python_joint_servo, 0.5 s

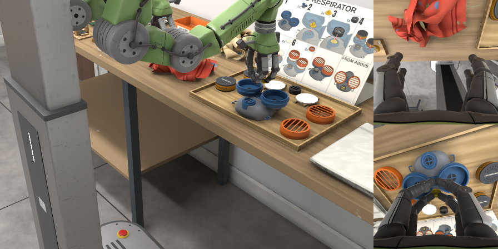R joints 3 -24 80 59 118 151 33, 467 -217 112, 2 0 -100, 15 99 1, 0, tips 18 -7 146, 18 6 146, -18 11 147, -18 -10 147. L joints -9 -57 96 79 106 164 -155, 357 153 146, 0 0 -100, 0 -100 0, 126, tips 18 74 147, 18 -74 147, -18 -74 147, -18 74 147. Torso joints 741. Base. Camera -506 -1108 716, 53 68 -51, 79 -61 0
right.servo_j([0.053, -0.422, 1.397, 1.030, 2.054, 2.634, 0.574])
right.gripper.move(0.000)
right.move_thumb(0.018, -0.007, 0.146)
right.move_index(0.018, 0.006, 0.146)
right.move_middle(-0.018, 0.011, 0.147)
right.move_ring(-0.018, -0.010, 0.147)
left.servo_j([-0.158, -0.992, 1.668, 1.387, 1.846, 2.862, -2.709])
left.gripper.move(0.126)
left.move_thumb(0.018, 0.074, 0.147)
left.move_index(0.018, -0.074, 0.147)
left.move_middle(-0.018, -0.074, 0.147)
left.move_ring(-0.018, 0.074, 0.147)
torso.move(0.741)
base.move(0.000, 0.000, 0.000)

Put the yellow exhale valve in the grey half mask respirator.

right.servo_j([0.070, -0.756, 1.465, 1.277, 2.060, 2.619, 0.739])
right.move_thumb(0.018, -0.005, 0.145)
right.move_index(0.018, 0.003, 0.144)
right.move_middle(-0.018, 0.005, 0.144)
right.move_ring(-0.018, -0.004, 0.145)
left.servo_j([-0.158, -0.986, 1.663, 1.384, 1.847, 2.861, -2.708])
